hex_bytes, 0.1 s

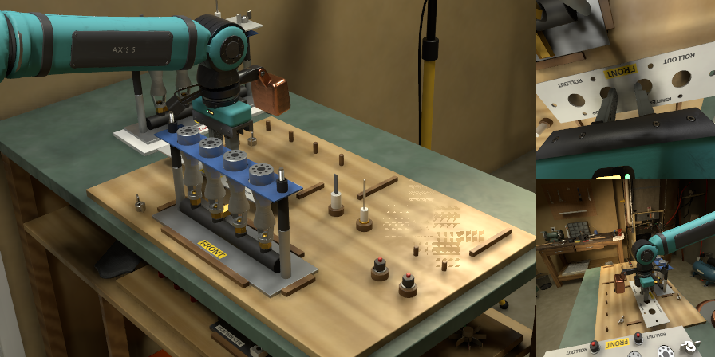R -109 703 1338, 0 100 0, -66 0 75, 30. Camera 1608, -2 48 87, 100 5 0

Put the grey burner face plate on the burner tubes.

84A7A56AA800800800FFF
